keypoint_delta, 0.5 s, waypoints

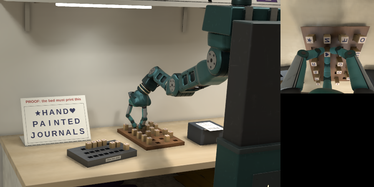R 22 603 2032, 0 100 0, 100 0 -2, 17, tips 0 -17 152, 15 9 152, -14 8 152. Base. Camera 649, 1 22 98, 100 -5 0

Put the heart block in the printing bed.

R490456487517501499487500504t500505498i493496496m507496496 B500500500
